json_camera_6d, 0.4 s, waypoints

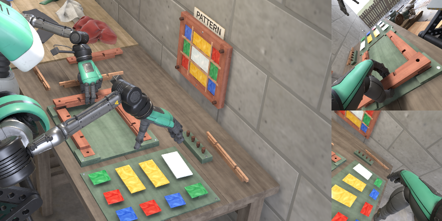R -27 84 1515, -7 82 57, 88 -22 43, 96, tips 15 -12 123, 21 106 124, 4 106 125, -13 107 122, -28 104 102. L -294 -48 2010, -7 82 57, -47 -53 70, 33, tips 15 -22 124, 24 -69 125, 7 -69 126, -10 -42 56, -22 -42 51. Base. Camera 1159, 7 -82 -57
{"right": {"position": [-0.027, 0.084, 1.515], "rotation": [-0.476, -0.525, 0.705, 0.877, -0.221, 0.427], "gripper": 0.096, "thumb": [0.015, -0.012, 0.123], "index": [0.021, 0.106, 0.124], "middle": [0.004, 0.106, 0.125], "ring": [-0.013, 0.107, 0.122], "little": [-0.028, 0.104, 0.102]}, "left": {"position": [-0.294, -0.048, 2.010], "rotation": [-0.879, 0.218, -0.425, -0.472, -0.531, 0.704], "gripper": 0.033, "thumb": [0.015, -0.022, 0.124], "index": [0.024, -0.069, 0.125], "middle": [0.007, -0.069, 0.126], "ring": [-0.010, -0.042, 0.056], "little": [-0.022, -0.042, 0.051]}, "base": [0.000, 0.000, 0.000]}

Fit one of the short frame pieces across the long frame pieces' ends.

{"right": {"position": [-0.027, 0.084, 1.515], "rotation": [-0.476, -0.525, 0.705, 0.877, -0.221, 0.427], "gripper": 0.096, "thumb": [0.015, -0.012, 0.123], "index": [0.021, 0.106, 0.124], "middle": [0.004, 0.106, 0.125], "ring": [-0.013, 0.107, 0.122], "little": [-0.028, 0.104, 0.102]}, "left": {"position": [-0.294, -0.039, 2.015], "rotation": [-0.876, 0.247, -0.414, -0.480, -0.521, 0.706], "gripper": 0.018, "thumb": [0.017, -0.044, 0.119], "index": [0.022, -0.059, 0.122], "middle": [0.006, -0.056, 0.122], "ring": [-0.011, -0.041, 0.057], "little": [-0.022, -0.042, 0.051]}, "base": [0.000, 0.000, 0.000]}
